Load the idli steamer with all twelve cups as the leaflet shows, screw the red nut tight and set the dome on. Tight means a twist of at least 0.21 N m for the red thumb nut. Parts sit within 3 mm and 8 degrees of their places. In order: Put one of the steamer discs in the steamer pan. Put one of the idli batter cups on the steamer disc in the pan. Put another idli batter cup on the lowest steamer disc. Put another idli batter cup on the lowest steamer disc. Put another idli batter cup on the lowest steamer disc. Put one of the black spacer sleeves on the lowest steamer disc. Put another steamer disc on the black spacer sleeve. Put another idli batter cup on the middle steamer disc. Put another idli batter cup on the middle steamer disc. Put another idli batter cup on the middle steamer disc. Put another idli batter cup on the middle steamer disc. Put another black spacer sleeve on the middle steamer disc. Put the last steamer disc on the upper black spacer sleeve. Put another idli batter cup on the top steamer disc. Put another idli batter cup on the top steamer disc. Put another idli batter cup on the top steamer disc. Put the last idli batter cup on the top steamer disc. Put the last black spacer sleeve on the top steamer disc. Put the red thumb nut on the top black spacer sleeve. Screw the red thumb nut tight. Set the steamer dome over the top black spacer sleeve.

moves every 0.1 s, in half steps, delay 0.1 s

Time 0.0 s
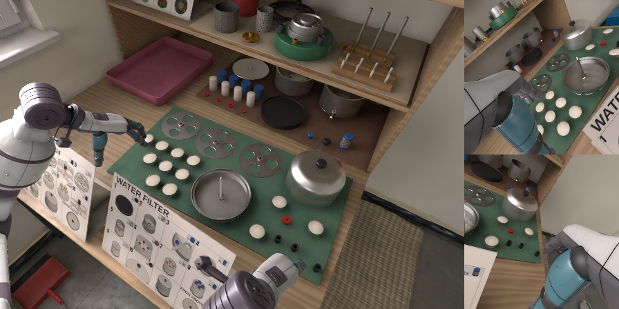C551 R527672291500600500580500560119t521487652i530630654m506630655e582657199 L421667385499600499420499440119t521514652i530370654m506370654e331692332

hold
R500496500 L500496500
R500488500e497490500 L500488500e503492500
R500474500e496480498 L499476498e504482502
R499462498e495468497 L499464498e504472502
R499456498e495464497 L499456498e503462503
R500446500502500499500e493456498 L500446500e502452506
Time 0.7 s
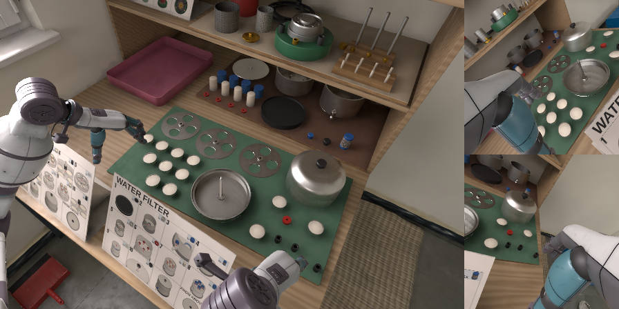C551 R527667291500600500580500560119t521487652i530630654m506630655e581653198 L421663384500600499420499440119t521513652i530370654m506370654e332689332

R500448500e493458498 L500448500e502454506
R500454500e493460498 L500454500502500499500e501460502
R500458500e495462497 L500458500e500462500
R500458500e493464498 L500458500e501460502
R500456500e493462498 L500454500e503458503
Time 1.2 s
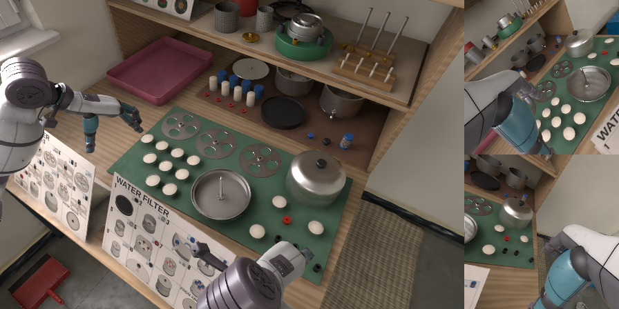C551 R527654291500600501580499560119t521487652i530630654m506630655e579642198 L421650384500600500420500440119t521513652i530370654m506370654e332677333

R500458500e495460497 L500456500e501458502
R500458500e495460497 L500458500e501458502
R500460500e495464497 L500460500e501460502
R500458500e495464497 L500460500e501462502
R500462500e495466497 L500462500e502464499
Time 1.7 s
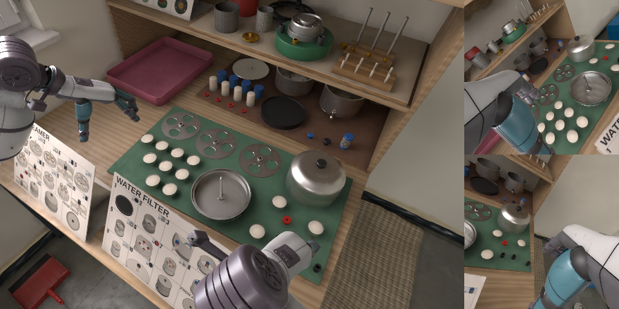C551 R527643291500600501580499560119t521487652i530630654m506630655e578632197 L421639384500600500420500440119t521514652i530370654m506370654e333667333

R500456500e493462498 L500456500e503458500
R500452500e493458498 L500452500e501454502
R500454500e493462498 L500456500e500456500
R500460500e492466497 L500458500e502460499
R500458500e490464495 L500458500e502460499
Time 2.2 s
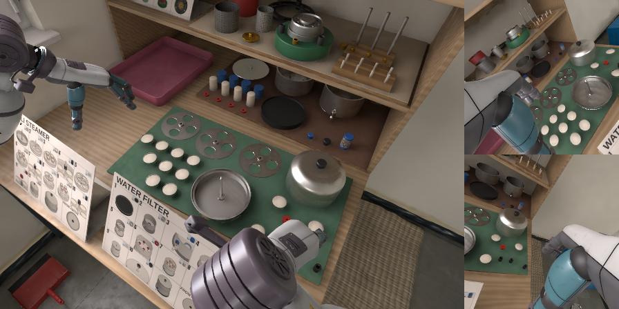C551 R527630291500600500580499560119t521487652i530630654m506630655e576621196 L421626384500600500420500440119t521513652i530370654m506370654e333654334

R500460500e490466495 L500460500e500458497
R500464500e488470495 L500464500e499462496
R498474501e488472489 L501472502e502466493
R500486500e491484492 L501484502e502480493
R501500502498500501500 L501498502498500501500e500492497
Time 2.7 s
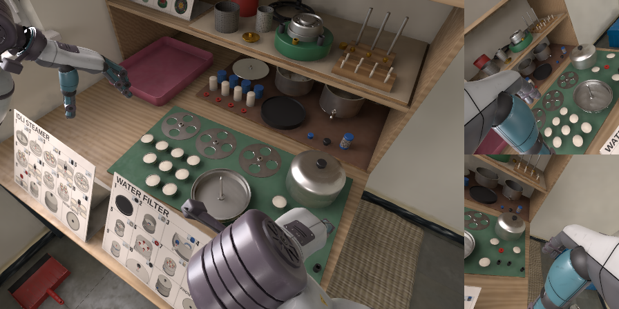C551 R527622291500600501580499560119t521487652i530630654m506630655e573614195 L421618385500600500420500440119t521513652i530370654m506370654e333645333

hold
hold
R500496500
hold
L496498498
